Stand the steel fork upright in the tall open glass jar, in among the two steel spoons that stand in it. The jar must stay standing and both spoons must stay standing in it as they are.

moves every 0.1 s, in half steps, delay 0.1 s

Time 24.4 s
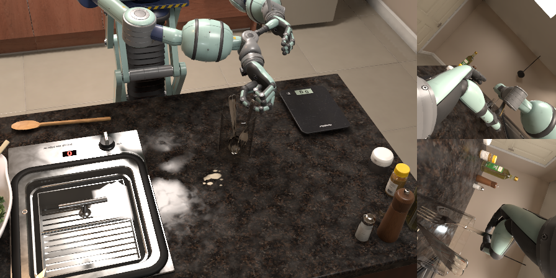C542 R538734535453527416587501452001t517534606i519555608m506545563r490543556e457707597 L555724611440507421422517561096t515512623i521394624m504394625r487393622e544758741

R497522505501500498500e512534516
R498514504e510524515
R496504503
hold
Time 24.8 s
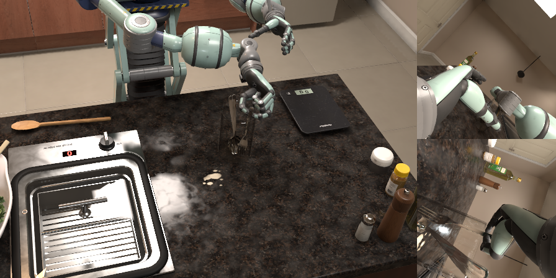C542 R538738535453528416587500452001t517534606i519555608m506545563r490543556e457712598 L555724611440507421422517561096t515512623i521394624m504394625r487393622e544758741

hold
hold
hold
Rt501503498i500497499
Rt500501499i500499499
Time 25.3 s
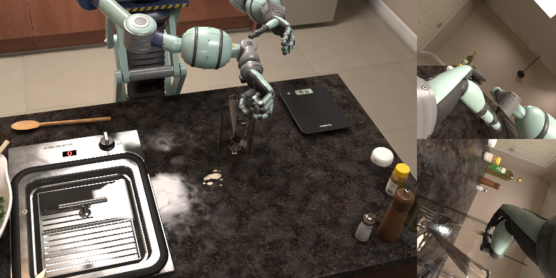C542 R538738535453528416588500452001t518534606i519555608m506545563r490543556e457712597 L555724611440507421422517561096t515512623i521394624m504394625r487393622e544758741

Rt500499500i500501500
hold
Rt500498500i500501500
Rt500498500i500504500m500499502r500499502
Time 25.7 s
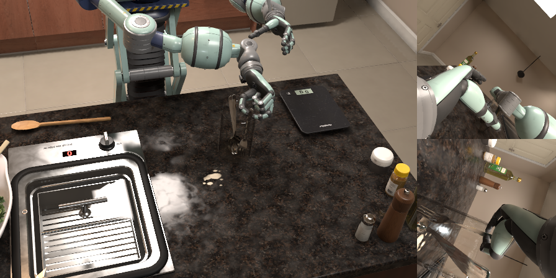C542 R538738535453528416587500452002t518533606i519556608m506545563r490543556e457711597 L555724611440507421422517561096t515512623i521394624m504394625r487393622e544758741

Rt500495500i499508500m500499506r500499505
Rt500492501i499510500m500498507r500499505
Rt499492500i498509499m500499507r500499505
Rt499496500i499505500m500500505r500499505
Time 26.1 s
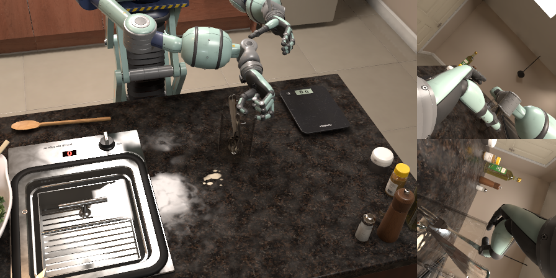C542 R538738535453528416587500452014t517525607i517566608m506543570r490542561e457711597 L555724611440507421422517561096t515512623i521394624m504394625r487393622e544758741

Rt500500499m500501504r500499504
Rt500501500r500499503
R497494505
R498476504
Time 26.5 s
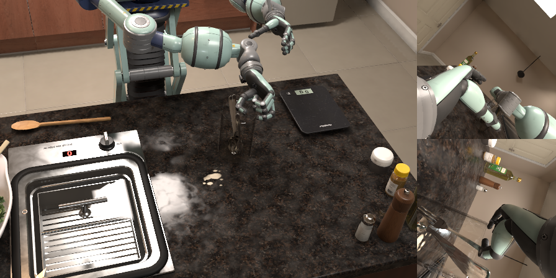C542 R538737535453528416588500452016t517525606i517568608m506544574r490540566e457711597 L555724611440507421422517561096t515512623i521394624m504394625r487393622e544758741

R495454504
R489434508
R480422516
R463426532498502499500
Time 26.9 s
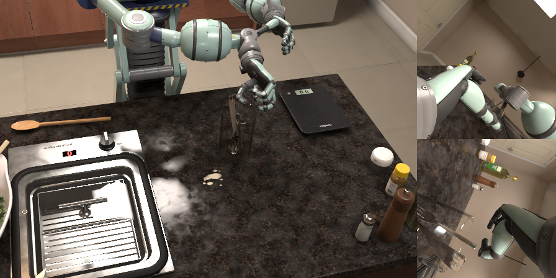C542 R535723537454528416588500452016t517525607i517568608m506544574r490540566e455706594 L555724611440507421422517561096t515512623i521394624m504394625r487393622e544758741

R447436549
R436446557e455478465
R432456559
R438462557e461484475
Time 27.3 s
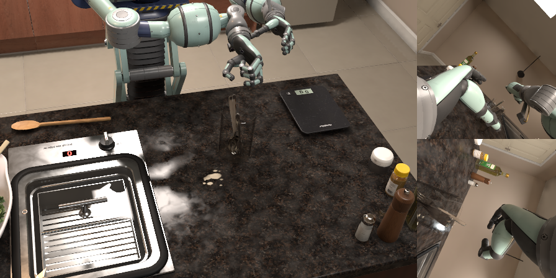C542 R524713547454528416588500452016t517525607i517568608m506544574r490540566e445700586 L555724611440507421422517561096t515512623i521394624m504394625r487393622e544758741

R446470551e468470479
R454474544e470470484
R463480535
R480488521
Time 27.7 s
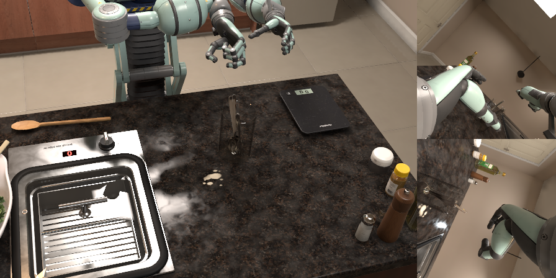C542 R514708556454528416588500452016t517525607i517568608m506544574r490540566e439695583 L555724612440507421422517561096t515512623i521394624m504394625r487393622e544758741

hold
R498498504
hold
hold
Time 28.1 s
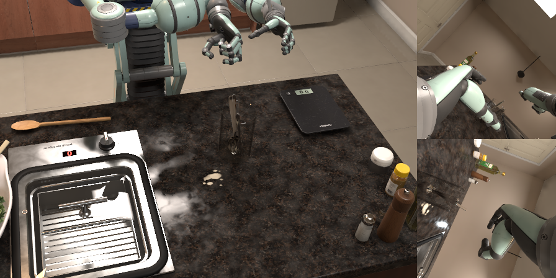C542 R513707556453528416587500451016t517525607i517568608m506544574r490540566e439694583 L555724611440507421422517561096t515512623i521394624m504394625r487393622e544758741

hold
hold
R499500502
hold
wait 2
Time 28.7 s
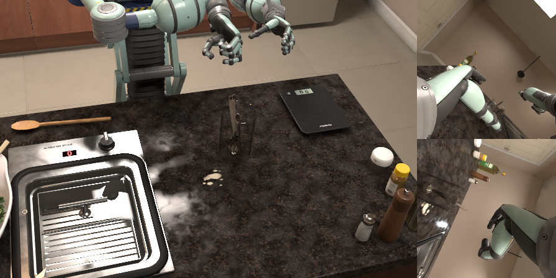C542 R514708556453528416587500451016t517525607i517568608m506544574r490540566e439694583 L555724611440507421422517561096t515512623i521394624m504394625r487393622e544758741

hold
hold
hold
hold
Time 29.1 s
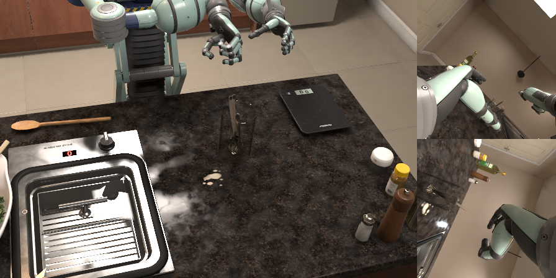C542 R513708556453528416587500451016t517525607i517568608m506544574r490540566e439694583 L555724612440507421422517561096t515512623i521394624m504394625r487393622e544758741

hold
hold
hold
hold
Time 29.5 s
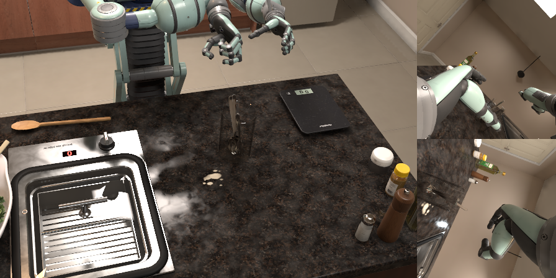C542 R513708556453528416587500451016t517525607i517568608m506544574r490540566e439694583 L555724611440507421422517561096t515512623i521394624m504394625r487393622e544758741

done
